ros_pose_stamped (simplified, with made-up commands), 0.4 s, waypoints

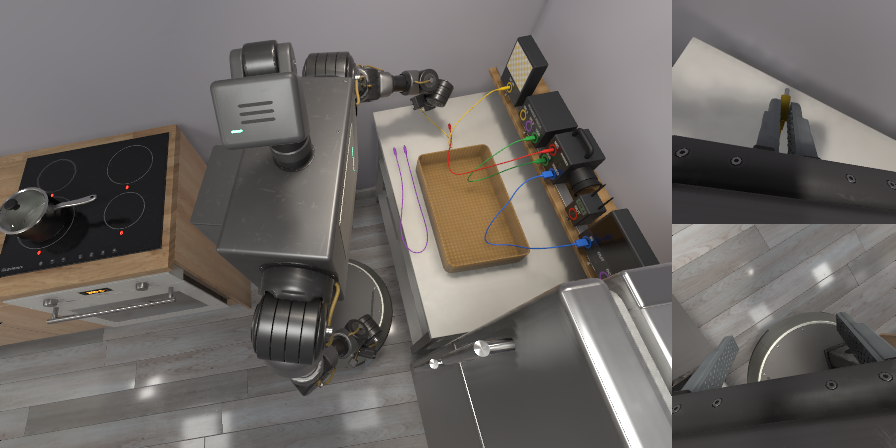R 121 -250 621, -27 -40 -88, -96 11 24, 110. L 313 737 864, -28 56 -78, 87 49 4, 10. Base. Camera 197 -327 1968, -13 41 -90, 99 11 -9
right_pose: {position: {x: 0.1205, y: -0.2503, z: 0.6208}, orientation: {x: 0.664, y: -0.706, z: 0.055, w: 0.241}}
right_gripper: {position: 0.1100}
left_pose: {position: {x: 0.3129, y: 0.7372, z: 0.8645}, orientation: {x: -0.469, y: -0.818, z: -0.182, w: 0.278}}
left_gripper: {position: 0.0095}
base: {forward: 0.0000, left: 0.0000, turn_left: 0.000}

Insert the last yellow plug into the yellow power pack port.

right_pose: {position: {x: 0.1210, y: -0.2505, z: 0.6205}, orientation: {x: 0.664, y: -0.706, z: 0.054, w: 0.241}}
left_pose: {position: {x: 0.3567, y: 0.7022, z: 0.9345}, orientation: {x: -0.625, y: -0.701, z: -0.284, w: 0.194}}
left_gripper: {position: 0.0000}
